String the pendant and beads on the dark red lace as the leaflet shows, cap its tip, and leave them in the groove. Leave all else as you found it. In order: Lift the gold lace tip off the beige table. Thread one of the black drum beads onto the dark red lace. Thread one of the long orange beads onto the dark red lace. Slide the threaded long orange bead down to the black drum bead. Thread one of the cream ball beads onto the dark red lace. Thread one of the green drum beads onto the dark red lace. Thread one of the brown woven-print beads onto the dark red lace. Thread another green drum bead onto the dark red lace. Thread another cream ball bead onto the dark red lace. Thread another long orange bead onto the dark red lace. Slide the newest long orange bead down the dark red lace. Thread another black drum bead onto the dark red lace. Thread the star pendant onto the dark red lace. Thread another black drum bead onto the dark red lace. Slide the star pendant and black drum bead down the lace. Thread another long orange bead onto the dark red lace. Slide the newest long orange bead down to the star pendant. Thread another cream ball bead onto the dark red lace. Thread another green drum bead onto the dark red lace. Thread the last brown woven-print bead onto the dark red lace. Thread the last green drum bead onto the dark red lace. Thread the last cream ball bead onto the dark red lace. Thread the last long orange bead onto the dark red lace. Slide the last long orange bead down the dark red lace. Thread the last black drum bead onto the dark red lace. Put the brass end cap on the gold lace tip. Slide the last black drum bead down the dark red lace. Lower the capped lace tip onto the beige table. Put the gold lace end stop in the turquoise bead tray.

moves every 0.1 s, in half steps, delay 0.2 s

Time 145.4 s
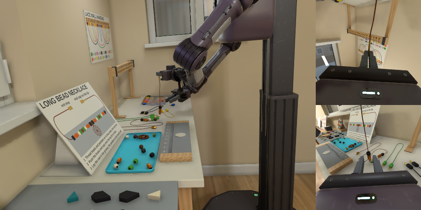C514 R508581591424520438437501577024e614508640 L497540584437500577423500437003e527513462

hold
R502490498498500502500
R500478496496500504500
R499460494497500506500
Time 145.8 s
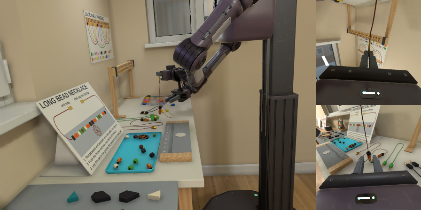C514 R508580591424520438437501577024e614508640 L498540584437500577423500437003e527513462

R497442492495500509500
R497420490489500511500
R495406488487500513500
R488408483489500515500
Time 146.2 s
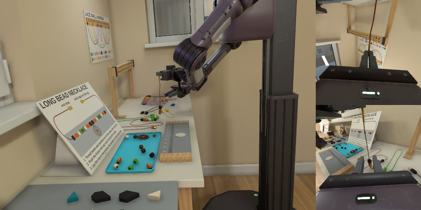C514 R507570590423513437437500577024e616505641 L498540584437500577423500437003e527513462

R480420476489500513500
R469450469493500509500
R462478463
R471494471
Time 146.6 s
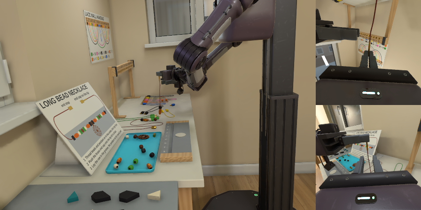C514 R503552586423500437437501577024e619502643 L498540584437500577423500437003e527513462

R484498483e491520489
R495500492
hold
R502498498
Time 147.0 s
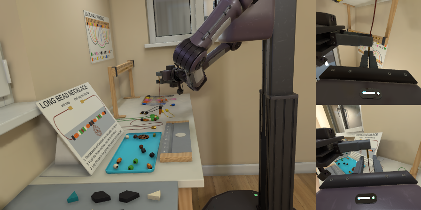C514 R497551581423499437437501577024e616507640 L497540584437500577423500437003e527513462

R502498498500500500475
hold
hold
R502498498
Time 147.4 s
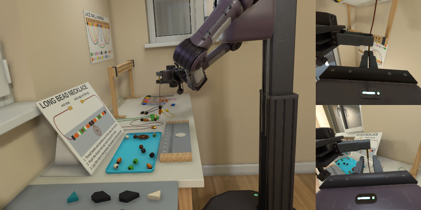C514 R498551581423499437437501577024e616507640 L498540584437500577423500437003e527513462

hold
hold
hold
hold
